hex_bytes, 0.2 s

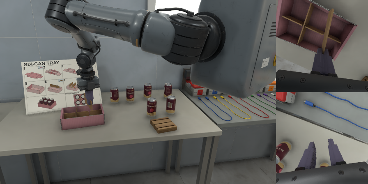R 363 362 1090, 0 100 0, 66 0 -75, 32. L -232 390 859, 0 100 0, 86 0 51, 2. Base. Camera 511, 1 36 93, 100 -2 0

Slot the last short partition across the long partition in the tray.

800800800800800800A878067F18B480080081DFFF800800800
